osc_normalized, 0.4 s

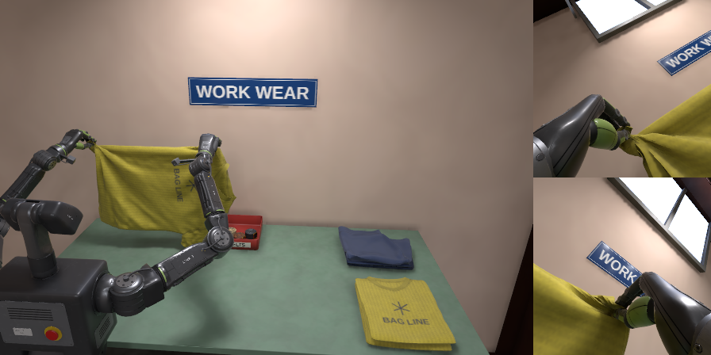R 701 -332 509, 91 -3 -41, 41 -2 91, 0, tips 14 36 125, 21 50 126, 5 52 126, -13 48 122, -27 49 109. L 704 174 512, 86 -29 -42, -40 14 -91, 0, tips 14 -39 125, 22 -53 127, 1 -50 126, -13 -48 122, -27 -49 110. Base. Camera -830 -663 994, 93 6 -37, 6 -100 0

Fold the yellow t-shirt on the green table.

[-0.253, 0.002, -0.198, -0.003, 0.113, 0.067, 1.00, 0.000, 0.000, 0.000, 0.000, 0.000, 0.000, 0.000, 0.000, 0.000, 0.000, 0.000, 0.000, 0.000, 0.000, 0.000, -0.249, 0.002, -0.204, 0.053, 0.123, -0.130, 1.00, 0.000, 0.000, 0.000, 0.000, 0.000, 0.000, 0.000, 0.000, 0.000, 0.000, 0.000, 0.000, 0.000, 0.000, 0.000, 0.000, 0.000, 0.000]
